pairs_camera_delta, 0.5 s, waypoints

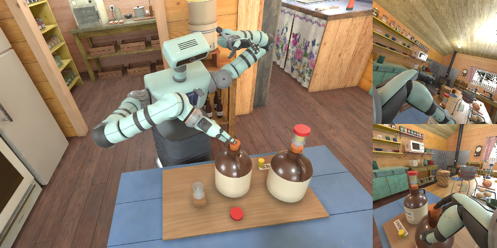R 134 40 704, 69 36 63, 43 49 -76, 37, tips 13 6 104, 15 75 105, 5 36 62. L 218 -275 822, -26 78 -57, -85 9 51, 81, tips 13 10 103, 18 -89 104, 3 -89 105. Camera 693, -10 -79 -60

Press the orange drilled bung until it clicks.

R: position x=+1 y=+12 z=+10 rotation rx=+0.8 ry=-0.3 rz=+0.5 grip=-14 thumb thumb_x=+0 thumb_y=+0 thumb_z=+0 index index_x=-4 index_y=-8 index_z=+0 middle middle_x=+0 middle_y=+0 middle_z=+0 | L: position x=+0 y=+1 z=-1 rotation rx=+0.0 ry=+0.0 rz=+0.0
